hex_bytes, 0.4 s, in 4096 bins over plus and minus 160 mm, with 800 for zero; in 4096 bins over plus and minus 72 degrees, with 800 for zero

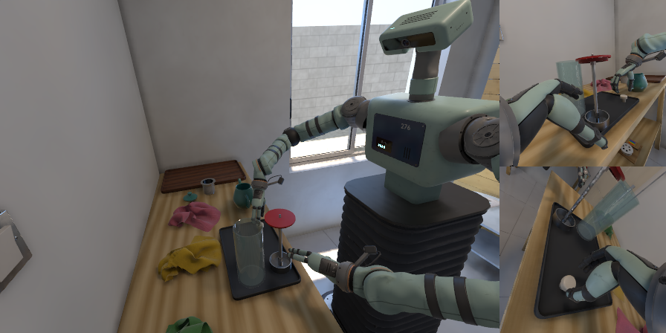R 7 533 725, 0 100 -1, -34 0 -94, 44, tips 13 11 105, 18 67 106, 3 68 105. L 132 496 481, -20 62 76, 91 40 -9, 81, tips 13 10 103, 18 -89 104, 3 -90 105. Base. Camera 592, -2 39 92, 100 6 0

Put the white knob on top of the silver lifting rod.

80D7FB8A78017F3800763800800800800800800800800800800800800800800800000800800800800800800800800800800800800
